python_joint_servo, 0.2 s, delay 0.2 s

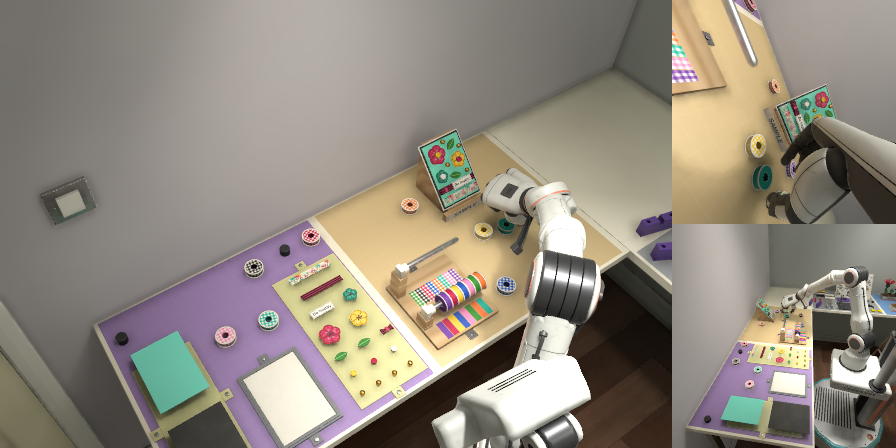R joints 42 20 104 50 28 -126, 605 -408 858, 16 -47 -87, 94 33 0, 32, tips 21 30 176, 22 104 178, 9 62 105, -14 57 93, -30 55 84. Torso joints 384. Base. Camera -205 461 2147, 58 -27 -77, -43 -90 0
arm.servo_j([0.738, 0.342, 1.824, 0.880, 0.481, -2.202])
arm.gripper.move(0.032)
arm.move_thumb(0.021, 0.030, 0.176)
arm.move_index(0.022, 0.104, 0.178)
arm.move_middle(0.009, 0.062, 0.105)
arm.move_ring(-0.014, 0.057, 0.093)
arm.move_little(-0.030, 0.055, 0.084)
torso.move(0.384)
base.move(0.000, 0.000, 0.000)

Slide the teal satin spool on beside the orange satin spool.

arm.servo_j([0.738, 0.380, 1.848, 1.016, 0.447, -2.331])
arm.gripper.move(0.031)
arm.move_thumb(0.021, 0.032, 0.177)
arm.move_index(0.021, 0.101, 0.178)
arm.move_ring(-0.014, 0.058, 0.093)
